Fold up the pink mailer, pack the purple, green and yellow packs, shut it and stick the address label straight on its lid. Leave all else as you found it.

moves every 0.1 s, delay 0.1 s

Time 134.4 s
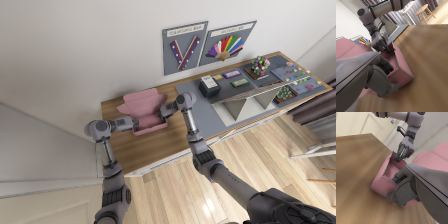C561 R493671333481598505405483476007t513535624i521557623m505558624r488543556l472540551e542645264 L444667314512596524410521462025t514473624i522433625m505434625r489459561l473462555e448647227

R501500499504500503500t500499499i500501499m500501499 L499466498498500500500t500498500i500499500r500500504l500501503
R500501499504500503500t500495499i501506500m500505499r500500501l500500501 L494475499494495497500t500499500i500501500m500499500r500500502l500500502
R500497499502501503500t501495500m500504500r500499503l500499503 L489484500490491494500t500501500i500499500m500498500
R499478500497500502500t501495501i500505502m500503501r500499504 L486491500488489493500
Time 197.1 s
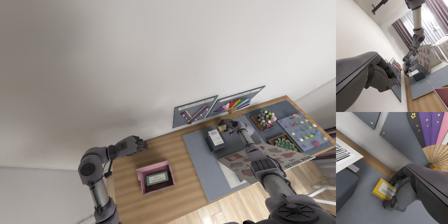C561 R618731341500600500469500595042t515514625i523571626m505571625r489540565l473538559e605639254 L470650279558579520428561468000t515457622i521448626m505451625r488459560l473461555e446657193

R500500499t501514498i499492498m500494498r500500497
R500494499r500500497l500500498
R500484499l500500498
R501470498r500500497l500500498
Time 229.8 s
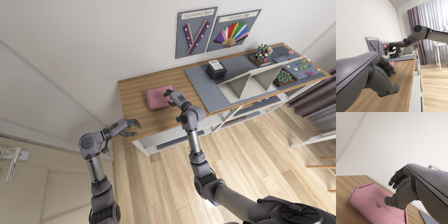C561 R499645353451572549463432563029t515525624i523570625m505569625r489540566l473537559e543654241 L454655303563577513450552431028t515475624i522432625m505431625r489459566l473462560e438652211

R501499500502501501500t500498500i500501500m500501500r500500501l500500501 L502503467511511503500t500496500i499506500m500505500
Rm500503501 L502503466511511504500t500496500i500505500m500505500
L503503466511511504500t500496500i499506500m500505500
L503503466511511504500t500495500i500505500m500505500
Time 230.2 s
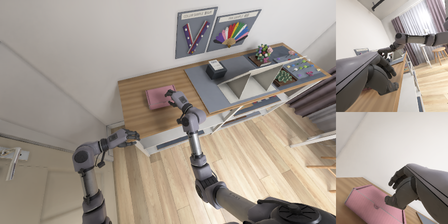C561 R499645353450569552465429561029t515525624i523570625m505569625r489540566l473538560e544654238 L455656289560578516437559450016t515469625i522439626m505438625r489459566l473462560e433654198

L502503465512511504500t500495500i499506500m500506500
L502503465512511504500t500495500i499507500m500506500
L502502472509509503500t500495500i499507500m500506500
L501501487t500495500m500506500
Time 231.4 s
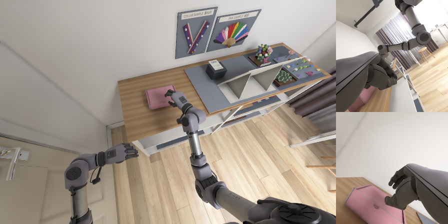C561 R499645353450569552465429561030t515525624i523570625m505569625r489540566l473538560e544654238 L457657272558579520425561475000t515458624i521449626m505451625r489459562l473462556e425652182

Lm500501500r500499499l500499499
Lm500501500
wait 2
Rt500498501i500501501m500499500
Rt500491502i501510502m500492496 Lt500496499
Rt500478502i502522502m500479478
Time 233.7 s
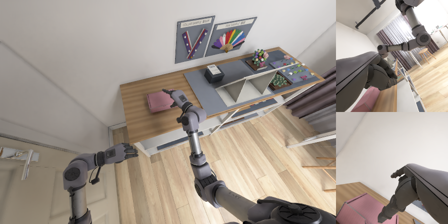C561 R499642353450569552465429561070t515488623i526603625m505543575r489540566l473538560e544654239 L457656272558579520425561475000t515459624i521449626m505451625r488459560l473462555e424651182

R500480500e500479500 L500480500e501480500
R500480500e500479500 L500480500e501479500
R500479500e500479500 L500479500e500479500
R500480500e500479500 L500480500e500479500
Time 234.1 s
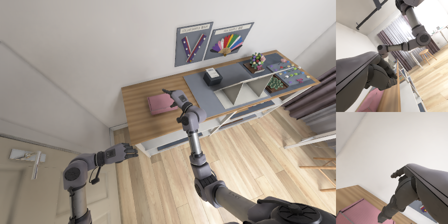C561 R499643353450569552465429561070t515488623i526603625m505543575r489540566l473538560e544654239 L457656272558579520425561475000t515459624i521449626m505451625r488459560l473462555e424651182

R500479500e500479500 L500479500e500479500
R500480500e500479500 L500480500e501479499
R500479500e500479500 L500479500e500479500
R500479500e500479500 L500479500e500480500
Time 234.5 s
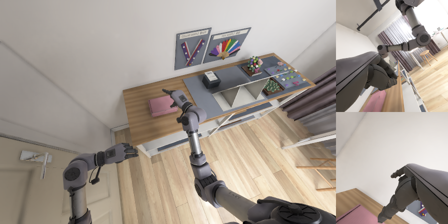C561 R499643353450569552465429561070t515488623i526603625m505543575r489540566l473538560e544654239 L457656272558579520425561475000t515459624i521449626m505451625r488459560l473462555e424651182

R500480500e500479500 L500480500e500479500
R500481500e500480500 L500481500e501480499
R500480500e500479500 L500480500e501479499
R500479500e500479500 L500479500e500479500
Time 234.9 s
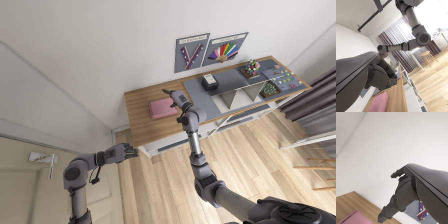C561 R499643353450569552465429561070t515488623i526603625m505543575r489540566l473538560e544654239 L457656272558579520425561475000t515459624i521449626m505451625r488459560l473462555e424651182

R500479500e500479500 L500479500e500479500
R500479500e500479500 L500479500e500479500
R500479500e500479500 L500479500e500479500
R500479500e500479500 L500479500e500479500
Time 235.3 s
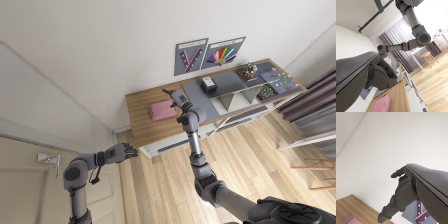C561 R499643353450569552465429561070t515488623i526603625m505543575r489540566l473538560e544654239 L457656272558579520425561475000t515459624i521449626m505451625r488459560l473462555e424651182

R500482500e501479499 L500482500e502479499
R500487500e502481498 L500487500e503482499
R500492500e501488499 L500491500e502488499
R500497500
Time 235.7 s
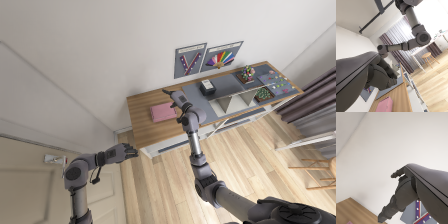C561 R499644353450569552465429561070t515488623i526603625m505543575r489540566l473538560e544654239 L457657272558579520425561475000t515459624i521449626m505451625r488459560l473462555e425652182

hold
hold
hold
hold
R514505493496501493500t500502501i500501500
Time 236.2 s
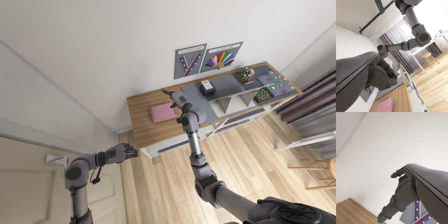C561 R499644353450569552465429561070t515488623i526603625m505543575r489540566l473538560e544654239 L457657272558579520425561475000t515459624i521449626m505451625r488459560l473462555e425652182

R527512486492501486500t500505501i500496501r500500499l500500499
R533514483491501483500t500517504i499483504m500500497r500500498l500500498 L501500500
R532514484491501483500t500502501i500498500m500500499r500499500l500500499
R531514484491501483500t500501500i500501499r500500501l500500501
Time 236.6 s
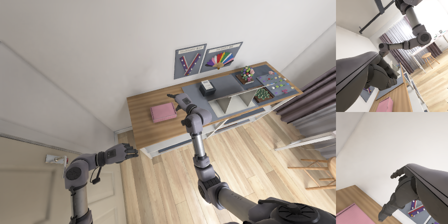C561 R507648349461579547457439566066t515490624i525600626m505543574r489540566l473538559e549655237 L457657272558579520425562475000t515459624i521449626m505451625r488459560l473462555e425652182

R531514484491501483500t500501500i500503499r500500501l500500501
R531515484491501483500t500498499i501508498m500500501
R531516485491501483500t500501499i500505498
R531516485491501483500t500500499i500502498
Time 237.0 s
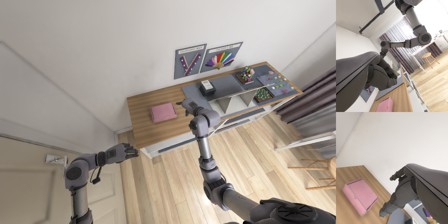C561 R524656341487593535444464574056t515497626i525593628m505543574r489540566l473538559e555656236 L457657272558579520425562475000t515459624i521449626m505451625r488459560l473462555e425652182

R531516484490502483500t500503500i499494499
R531516484490502483500t500505500
R531516484491501483500i500495499
R531516485491501483500t500504500i500498500
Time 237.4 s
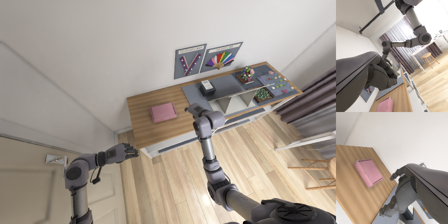C561 R538663333511597522440489579054t515499625i525591626m505543574r489540566l473538559e559657235 L457657272558579520425561475000t515459624i521449626m505451625r488458560l473462555e425652182

R531517485491501483500t500504500i500497500
R531517484491501482500t500504500i500497500
R532518484491501482500t500504500
R531518485491501483500t500504500i500497500
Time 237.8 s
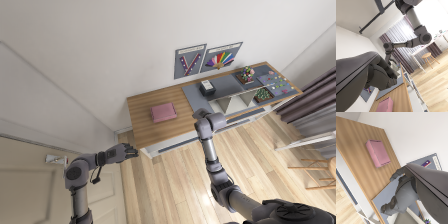C561 R553670326536593509441515580047t515504625i524588626m505543574r489540566l473538559e563657234 L457657272558579520425562475000t515459624i521449626m505451625r488459560l473462555e425652182

R531518485491502483500i500496500
R531517484491502483500t500503500
R532519483490501483500t500503500i500496500
R532519484491501483500i500496500
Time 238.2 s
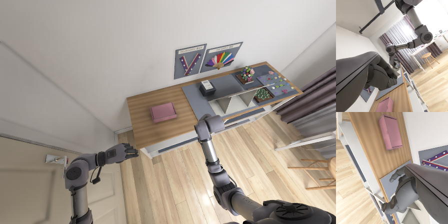C561 R568678319559581496450539577041t515507625i524584626m505543574r489540566l473538559e566657231 L457657272558579520425561475000t515459624i521449626m505451625r488459560l473462555e425652182

R532519484491501483500t500504500i500496500
R532519484491501483500t500506500i500495500
R532518485491501483500t500504500i500495500
R532519484491501483500i500495500
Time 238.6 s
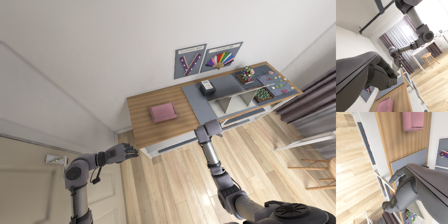C561 R583685312577562486464561571034t515512625i523579626m505543574r489540566l473538559e570657228 L457657272558579520425561475000t515459624i521449626m505451625r488459560l473462555e425652182

R532519484492501483500t500503500i500495500
R533521483491501483500t500503500i500496500
R532520483491501483500t500505500i500496500
R533520484491501483500t500504500i500496500
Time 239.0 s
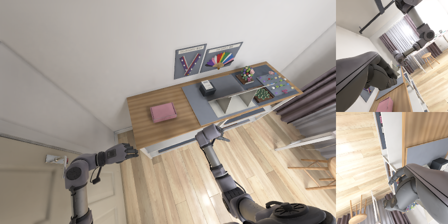C561 R598693304589538477483576562027t515516625i523573626m505543574r489540566l473538559e574657225 L457657272558579520425561475000t515459624i521449626m505451625r488459560l473462555e425652182

R533520483492501483500t500505500i500496500
R534520483491501483500t500505500i500496500
R532519484492501485500t500505500
R519511491495500491500t500505500
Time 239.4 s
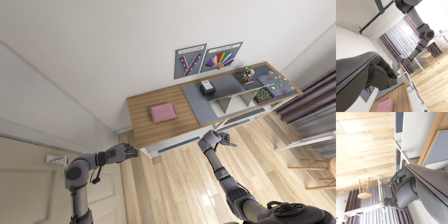C561 R613701297595510472506586551019t515521625i522568626m505543574r489540566l473538559e578656224 L457657272558579520425561475000t515459624i521449626m505451625r488458560l473462555e425652182

Rt500505499i500494499
R500500500500500500500t500502500i500500499
Ri500501500
R500500500 B501500500
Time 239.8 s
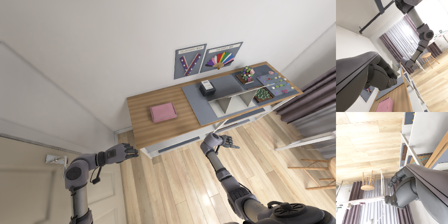C561 R618703294596501471513587547012t516527624i522563625m505543574r489540566l473538559e579656225 L457657272558579520425561475000t515459624i521449626m505451625r488459560l473462555e425652182

B504498503
B510493508
B518488514
B526483520
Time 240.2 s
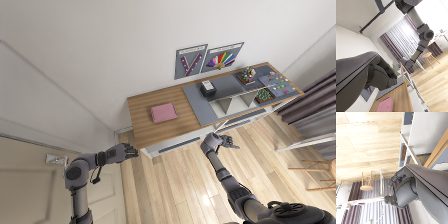C561 R618703294596501471513587547014t515526625i522567626m505543574r489540566l473538559e579656225 L457657272558579520425561475000t515459624i521449626m505451625r488459560l473462555e425652182

B533478526
B540475531
B545472535
B549469539
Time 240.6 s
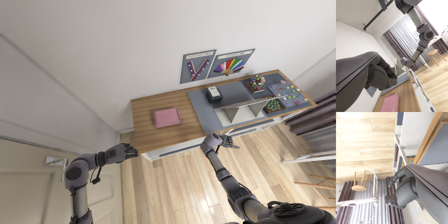C561 R618703294596501472513587547014t515526625i522567626m505543574r489540566l473538559e579656225 L457657272558579520425562475000t515459624i521449626m505451625r488458560l473462555e425652182

B553466542
B556465543
B558464545
B559463546
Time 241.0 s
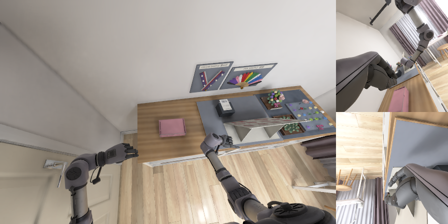C561 R618703294596501471513587547014t515526625i522567626m505543574r489540566l473538559e579656225 L457657272558579520425562475000t515459624i521449626m505451625r488458560l473462555e425652182

B560463547
B559463546
B556465543
B553467541
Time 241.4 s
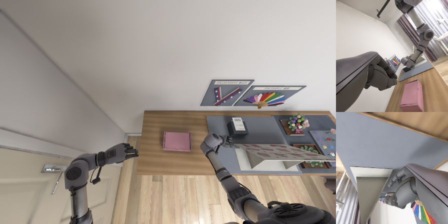C561 R618703295596501471513587548014t515526625i522567626m505543574r489540566l473538559e579656225 L457657272558579520425562475000t515459624i521449626m505451625r488458560l473462555e425652182

B549470538
B543473534
B538475530
B532479525
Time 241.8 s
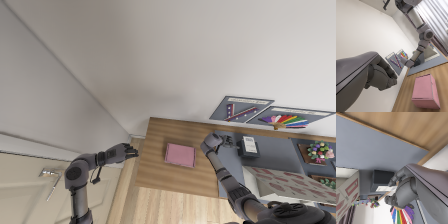C561 R618703294596501471513587547014t515526625i522567626m505543574r489540566l473538559e580656228 L457657272558579520425562475000t515459624i521449626m505451625r488458560l473462555e426652184

B525484520
B518488515
B510493508
hold
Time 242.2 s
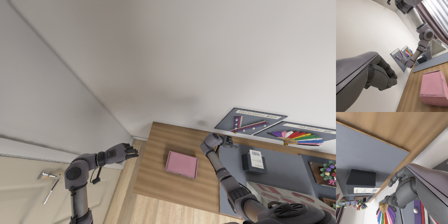C561 R618703295596501471513587548014t515526625i522567626m505543574r489540566l473538559e579656225 L457657272558579520425562475000t515459624i521449626m505451625r488458560l473462555e425652182

hold
hold
hold
hold
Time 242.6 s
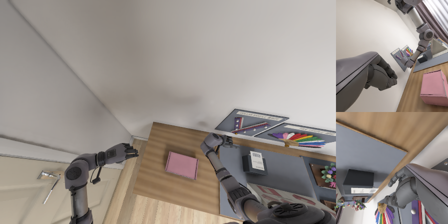C561 R618703294596501471513587547014t515526625i522567626m505543574r489540566l473538559e579656225 L457657272558579520425561475000t515459624i521449626m505451625r488458560l473462555e425652182

hold
R512508497t500501500
R523515495i500499500
R529517494
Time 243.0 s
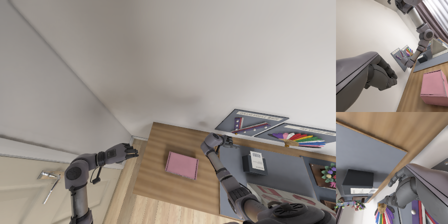C561 R620705294596501471513587548014t515526625i522567626m505543574r489540566l473538559e581656225 L457657272558579520425561475000t515459624i521449626m505451625r488458560l473462555e425652182

R527517494
R528517494
R529515494
R530512494
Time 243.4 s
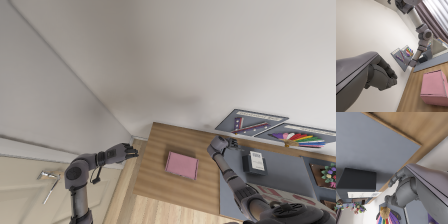C561 R632712291596501471513587547012t516527625i522566626m505543574r489540566l473538559e587654225 L457657272558579520425561475000t515459624i521449626m505451625r488458560l473462555e425652182

R529509493
R518505496
R506502499
hold
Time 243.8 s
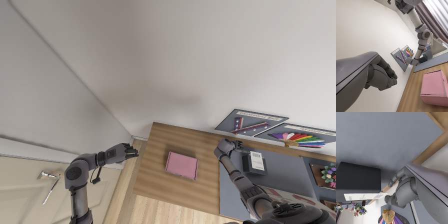C561 R643716289596501471513587547012t516527625i522566626m505543574r489540566l473538559e592652226 L457657272558579520425562475000t515459624i521449626m505451625r488458560l473462555e425652182

hold
hold
hold
R513500497t500501500i500499500
R525500494t500502500i500498500
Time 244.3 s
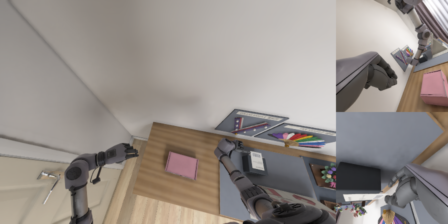C561 R643716289596501471513587547012t516527625i522566626m505543574r489540566l473538559e592652226 L457657272558579520425561475000t515459624i521449626m505451625r488458560l473462555e425652182

R525499493t500504499i500496499
R516500495t500510497i499491497m500500498r500500498l500500498
R511500497t499500500i500499500m500501500r500501500l500500501
R511500497t500505499i500495499m500500499r500500499l500500499
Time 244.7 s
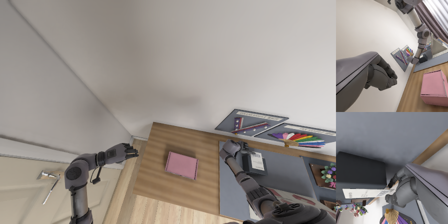C561 R652716287596501471513587547006t516531624i522561625m505543574r489540566l473538559e598650225 L457657272558579520425561475000t515459624i521449626m505451625r488458560l473462555e425652182

R508500498t501510497i499490496m500500497r500500497l500501498
Rt500498501i500502501m500500501r500500501l500500501
R500500500l500500501
Rt499494502i500507503
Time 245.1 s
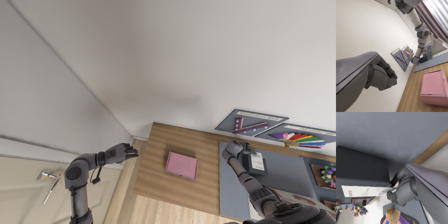C561 R655716286596501471513587547000t516538622i521553622m505544571r489540564l473538558e600649225 L457657272558579520425561475000t515459624i521449626m505451625r488458560l473462555e425652182

Rt500502501i500498501
Rt500505500i500495500
Rt500505500i500495500
Rt500505500i500494500
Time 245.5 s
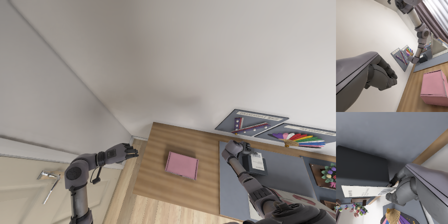C561 R655716286596501471513587548001t515534625i521558626m505544574r489540566l473538559e600649225 L457657272558579520425561475000t515459624i521449626m505451625r488458560l473462555e425652182

Rt500505500i500495500
Rt500504500i500494500
Rt500505500
R500499499501500500500t500507498i499492497m500500499r500500499
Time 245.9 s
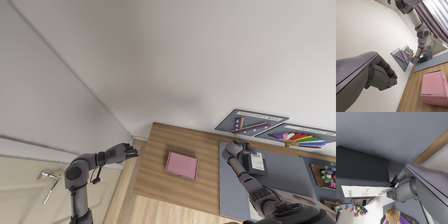C561 R655716286596501471513587548000t515540625i521553626m505544574r489540566l473538559e600649225 L457657272558579520425561475000t515459624i521449626m505451625r488458560l473462555e425652182

R500495499502500499500t502512495i499487494m500500497r500500497l500500497
R500490499504500499500t502514494i499484493
R499481497505500499500m500500497r500500497
R499473495506500498500t502509497i499491497m500500497r500500497l500500498
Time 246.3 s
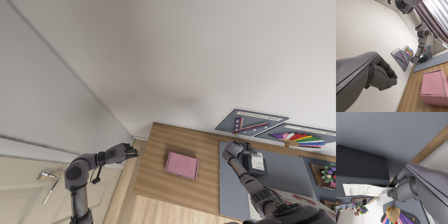C561 R655714286596502471514585551000t514542624i521550625m505544571r489540564l473538557e601648223 L457657272558579520425562475000t515459624i521449626m505451625r488458560l473462555e425652182

R499469493507500498500t503510496i499490496m500500497l500500498
R498470490507500498500t504512496i499488495m500500497r500500497l500500498
R498471488507500498500t504515495i499486494m500500497r500500497l500501498
R497473486506500498500t505517494i499484493m500500497l500501498
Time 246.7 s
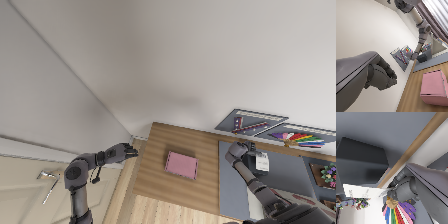C561 R654702283596503472515580559000t513541624i521549625m505544568r489541561l473538555e610643214 L457657272558579520425562475000t515459624i521449626m505451625r488458560l473462555e425652182

R497474485506500498500t505519492i499482491m500500497r500501497l500501498
R497476486506501498500t505521491i498480490m500500497l500501498
R499485491m500501498
R500495497501500499500t506520491r500501499l500501499
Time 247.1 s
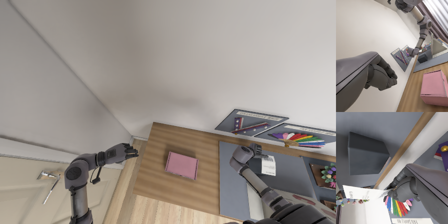C561 R653690277596504472516573566000t513542624i521549625m505544564r488541557l473539552e619634206 L457657272558579520425562475000t515459624i521449626m505451625r488458560l473462555e425652182

Rt507516493i499484492m500501499l500501499
Rt505508497i499491496r500501499
R500500500t505507498i500493497
hold
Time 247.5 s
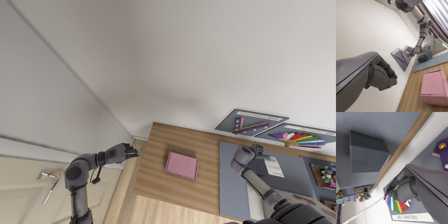C561 R653689276596503472517572567000t511544623i520547624m505545563r488542556l472540551e620633205 L457657272558579520425561475000t515459624i521449626m505451625r488458560l473462555e425652182

R500500499
hold
hold
hold
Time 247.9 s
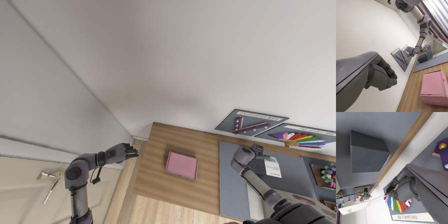C561 R653689276596503472517572567000t511544623i520547625m505545562r488543556l472540551e620633205 L457657272558579520425561475000t515459624i521449626m505451625r488458560l473462555e425652182

R495500500504505505500
R490500500508510510500
R487499500509513512500
R486500500508513512500
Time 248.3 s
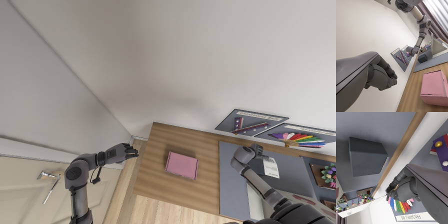C561 R651689275593512466517570570000t511544623i520547625m505545562r488543556l472540551e621632206 L457657272558579520425561475000t515459624i521449626m505451625r488458560l473462555e425652182

R485500500508513511500
R485500499508514510500
R485501499507515510500
R485501499507514510500
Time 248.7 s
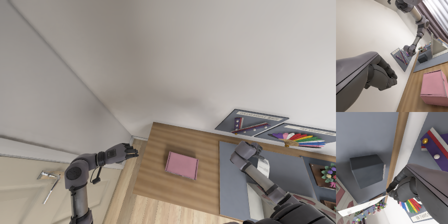C561 R644690274581532451520564574000t511544623i520547625m505545562r488543556l472540551e624630209 L457657272558579520425562475000t515459624i521449626m505451625r488458560l473462555e425652182

R483501499507515510500
R483502498506515510500
R482502499506515510500
R482502498506516509500
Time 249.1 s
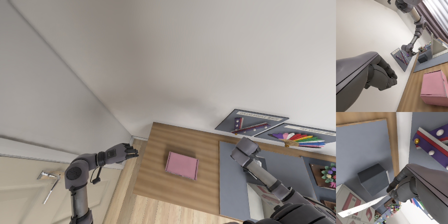C561 R636691273563548439527560575000t511544623i520547625m505545562r488543556l472540551e627627213 L457657272558579520425561475000t515459624i521449626m505451625r488459560l473462555e425652182

R482502498505516509500
R482503497505516509500
R482502498504517508500t505509497i499491496
R480503497504517508500t505508498i499492497
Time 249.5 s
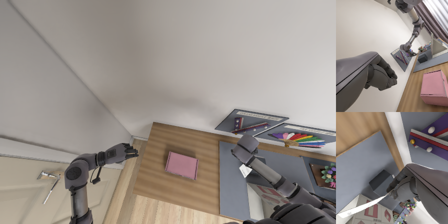C561 R627693272540561431537558573000t511544623i520547625m505545562r488543556l472540551e631622216 L457657272558579520425562475000t515459624i521449626m505451625r488458560l473462555e425652182

R480503498504517508500t505510497i499490496
R480503497503517508500t505509497i499491496
R479503497502517508500t504502500i500499500m500499502r500499502l500499502
R479504496502517508500t504500501i500503501m500499506r500498505l500498504
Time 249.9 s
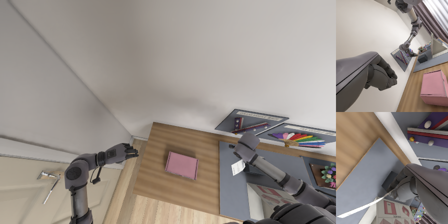C561 R618694270514568428548559565000t511543623i520547624m505545562r488543556l472540551e634618220 L457657272558579520425562475000t515459624i521449626m505451625r488458560l473462555e425652182

R479504496501518507500m500499508r500498507l501498506
R479504496500518507500m500499507r500499506l500499505
R478504496500518507500t504511496i499488495m500500501r500501500l500501500
R478504495500518507500t503513495i499487494m500500497r500500497l500500498
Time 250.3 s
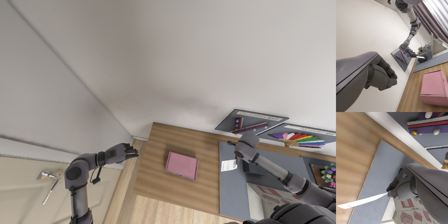C561 R609696269491569428556563554000t512542625i521549625m505544569r489540561l473538556e636616222 L457657272558579520425562475000t515459624i521449626m505451625r488458560l473462555e425652182

R478504496499518506500t503512496i499488495r500500497l500500498
R478504496499518506500i499491496m500500497r500501497l500501498
R477504496498518506500t506513496m500500497r500501497l500501498
R478503495497518506500t505501500i501505502m500501499r500501500l500500499
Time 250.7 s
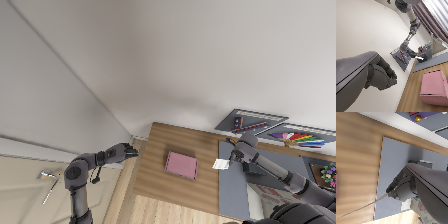C561 R597698267463566435562570535000t510542624i520545624m505544567r488541559l473539554e636615221 L457657272558579520425561475000t515459624i521449626m505451625r488458560l473462555e425652182

R477504495497517506500m500500503r500499503l500499502
R478504494496517506500t505504499i500499500m500500506r500499506l500499504
R477504495495517506500t504511497i499488495m500500503r500499502l500500502
R478503495495517505500i499486494m500500498r500501498l500501498
